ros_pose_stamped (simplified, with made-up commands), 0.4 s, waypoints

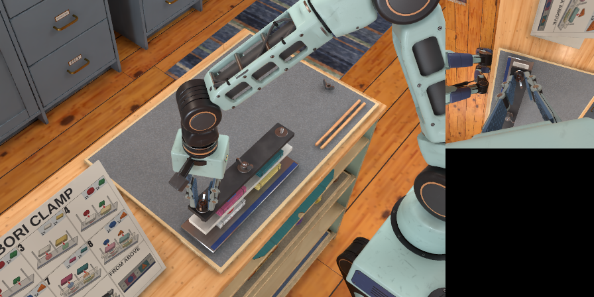R 410 235 156, 0 0 -100, 86 50 0, 24. Base. Camera -1 648 1064, 40 -47 -79, -75 -66 0
pose: {position: {x: 0.4095, y: 0.2350, z: 0.1559}, orientation: {x: 0.499, y: 0.867, z: -0.001, w: 0.002}}
gripper: {position: 0.0242}
base: {forward: 0.0000, left: 0.0000, turn_left: 0.000}

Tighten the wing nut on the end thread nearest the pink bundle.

pose: {position: {x: 0.4265, y: 0.2046, z: 0.1623}, orientation: {x: 0.499, y: 0.866, z: 0.000, w: 0.002}}
base: {forward: 0.0000, left: 0.0001, turn_left: 0.000}
